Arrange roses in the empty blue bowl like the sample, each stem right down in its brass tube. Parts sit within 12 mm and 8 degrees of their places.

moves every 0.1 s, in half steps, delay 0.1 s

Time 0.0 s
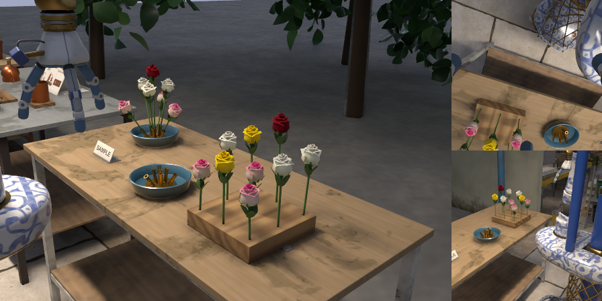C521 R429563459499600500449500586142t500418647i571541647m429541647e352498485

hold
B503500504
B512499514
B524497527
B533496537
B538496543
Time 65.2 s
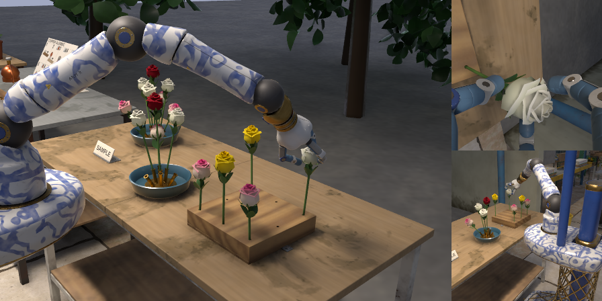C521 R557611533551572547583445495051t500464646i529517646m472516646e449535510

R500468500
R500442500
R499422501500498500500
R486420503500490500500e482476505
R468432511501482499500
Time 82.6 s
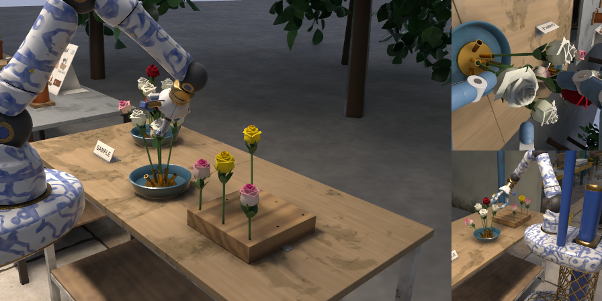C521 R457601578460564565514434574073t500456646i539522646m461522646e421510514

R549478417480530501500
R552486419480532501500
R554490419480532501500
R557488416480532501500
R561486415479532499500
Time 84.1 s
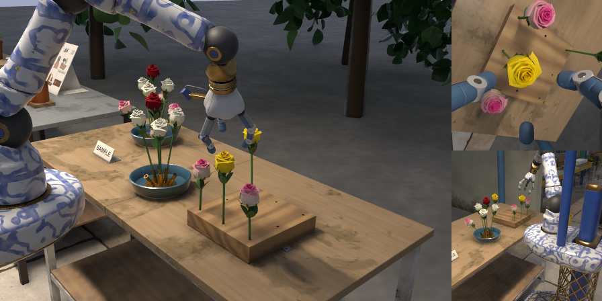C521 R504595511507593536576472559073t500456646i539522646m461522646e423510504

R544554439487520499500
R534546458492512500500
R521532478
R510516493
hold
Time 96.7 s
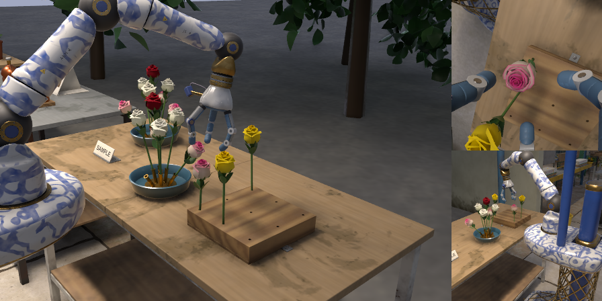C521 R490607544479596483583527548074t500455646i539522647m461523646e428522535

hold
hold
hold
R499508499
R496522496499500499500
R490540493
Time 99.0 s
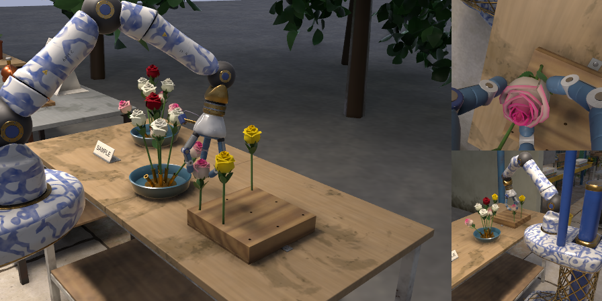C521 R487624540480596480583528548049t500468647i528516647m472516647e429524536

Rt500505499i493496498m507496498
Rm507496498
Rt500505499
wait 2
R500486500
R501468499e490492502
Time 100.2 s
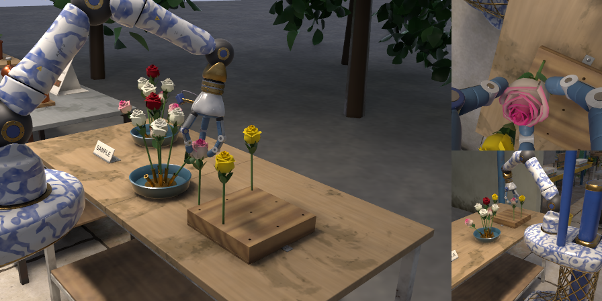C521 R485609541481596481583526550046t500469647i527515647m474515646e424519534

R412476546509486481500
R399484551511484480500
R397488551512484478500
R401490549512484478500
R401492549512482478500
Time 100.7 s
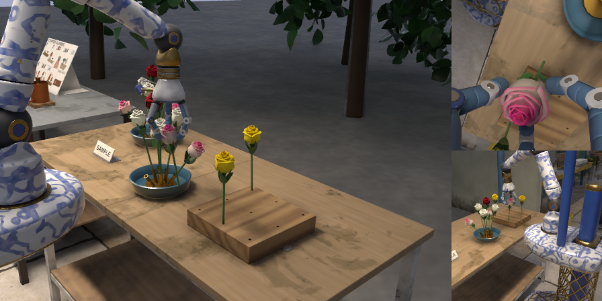C521 R462604553502599488578506562045t500469646i527515647m474515646e400504525

R399498548514482477500
R398506547514482477500
R398516547515482478500
R402526545514482480500
R408534542512484481500
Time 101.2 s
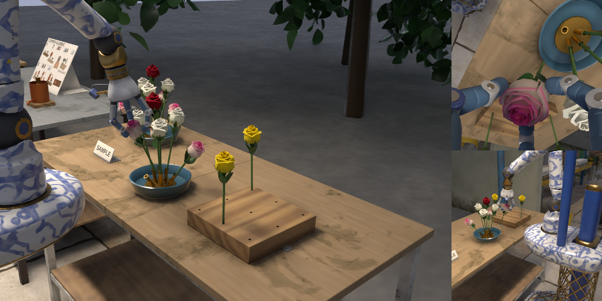C521 R436605566524597503566482573045t500469646i527515647m474515646e384498509

R422538539509486484500
R448536531507490490500
R475528520506496494500
R492516509
R499506501
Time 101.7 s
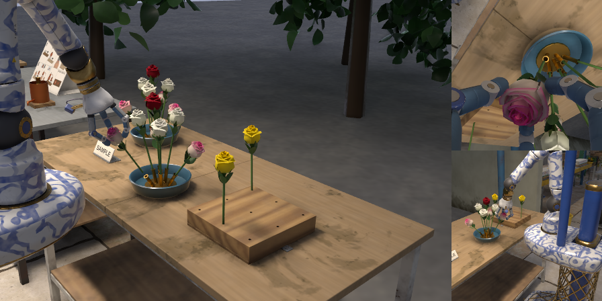C521 R422614574534593511556470577045t500470646i527515647m474515646e382498510

hold
Ri494496498m506499498
hold
hold
R501500501
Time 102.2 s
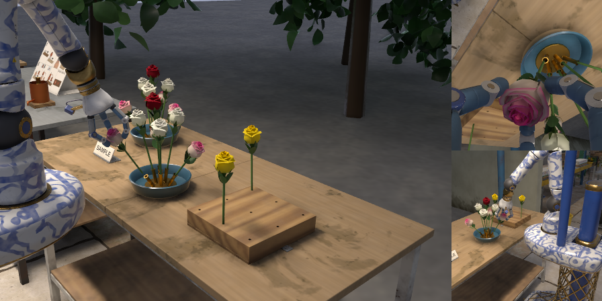C521 R422614574534593512556470577044t500470646i527514646m475515646e382498511

R506504503
R507506504m504497499
R507508504
R506508503
R506508503
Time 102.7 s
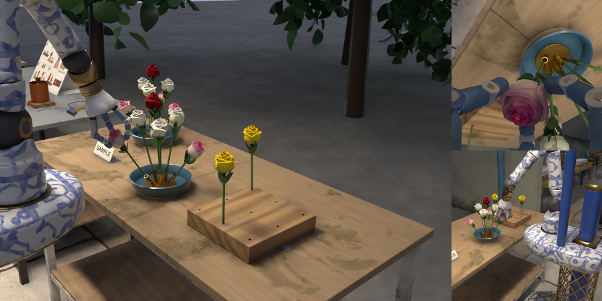C521 R423616575534593511556470577044t500470646i527514646m474515646e383499513

R504508504
R504508504
R504508504
R506508503
R506510503i494498498
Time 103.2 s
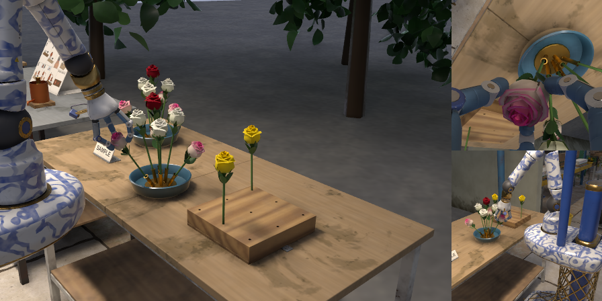C521 R424618576534593511556470577044t500470646i527514646m474515646e384499516

R504510504
R504510504
R504510504
R504510501
R503510503
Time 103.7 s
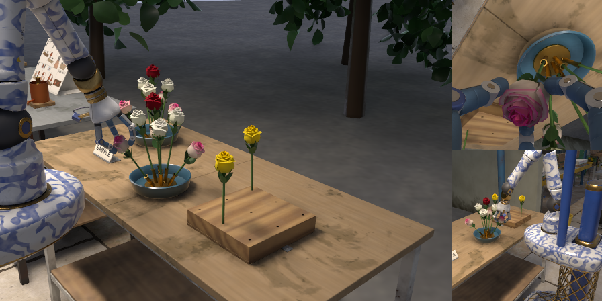C521 R426621577534593511556470577044t500470646i526515646m474515646e385500519

R504510504501498499500
R504510504
R506510503
R506508503
R504508504
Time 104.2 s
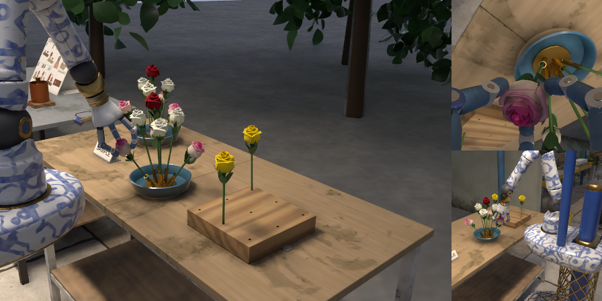C521 R427624578535593512555469577044t500470646i526515646m474515646e385501523

R504510504
R504510504
R504508504
R504508504
R504510504
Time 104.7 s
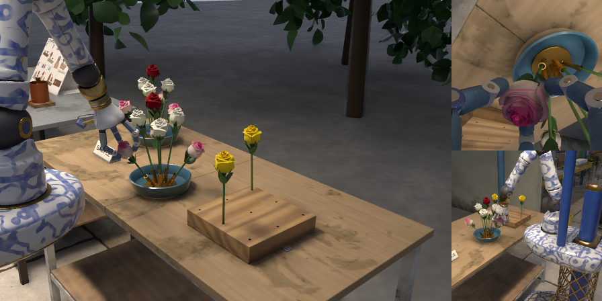C521 R428626579535593512555469577044t500470646i526515646m474515646e386502526

R504510504
R504508504
R504508504
R506510506
R499498499
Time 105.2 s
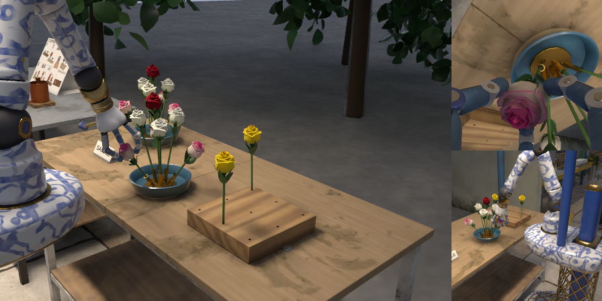C521 R429628580535593512555469577043t500470646i525514645m474515646e387503529

Rt500504499i497500500
hold
hold
hold
hold
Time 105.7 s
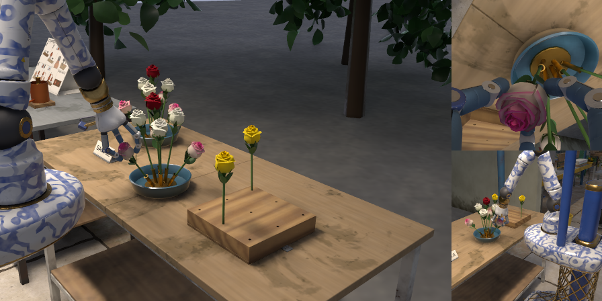C521 R429628580535593512555469577043t500470646i525515646m475515646e387503528

Rt500502499i498499499m502498499
Rt500499500i500499500m500499500
Ri501501500m499500500
Rt500498500i502501500m499501500
Rt500498500i502502500m498502500
Rt500497500i503502500m498502500
Rt500492500i507504500m493504500
Rt500488500i511506500m489506500
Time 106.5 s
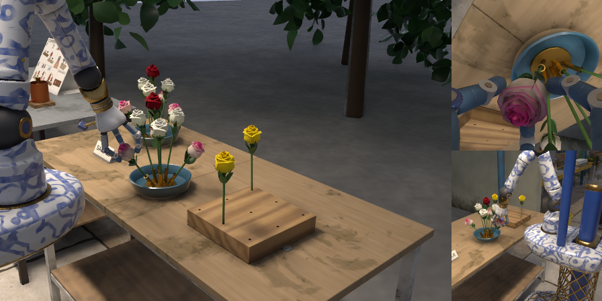C521 R429628580535593512555469577051t500466647i528517646m472517647e387503528

hold
Rm494503500
hold
Ri502501501m499500500
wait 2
R497490497
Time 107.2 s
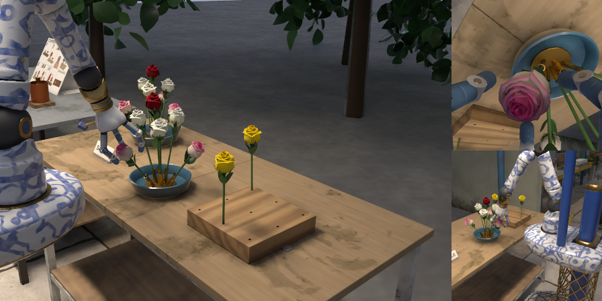C521 R429628580535593512555469577074t500455646i539523647m461523647e387503528

R491478495
R484456491
R480434486
R480414489
R484402493
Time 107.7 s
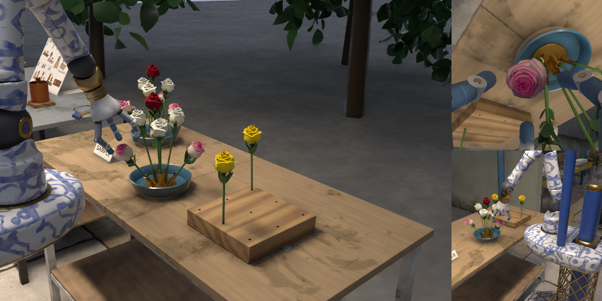C521 R425617577535593513555469577074t500455646i539523647m461522647e384500519

R486404495
R484414491
R488438492
R493460496
R499482499
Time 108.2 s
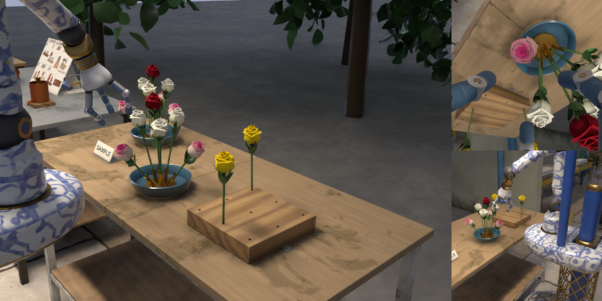C521 R422596576535593513555469577074t500455646i539523647m461522647e379498500

hold
R500500500
R500500500
hold
hold
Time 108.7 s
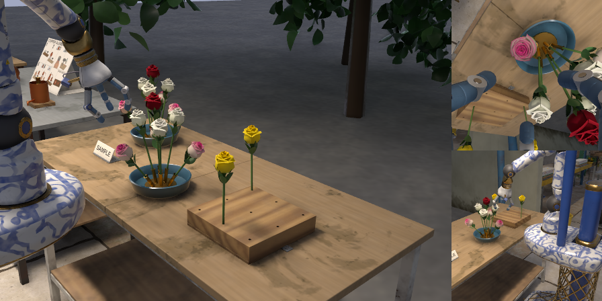C521 R421595576535593512555469577074t500455646i539523647m461522647e379498498

hold
hold
hold
hold
hold
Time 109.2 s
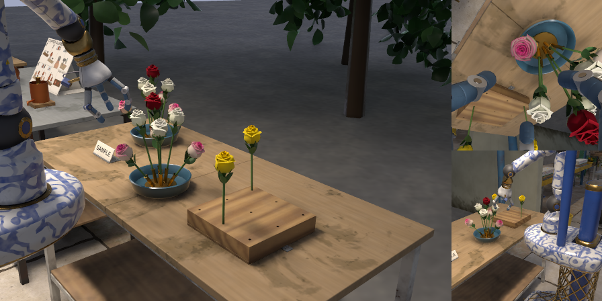C521 R422595576535593512555469577074t500455646i539523647m461522647e379498498

done
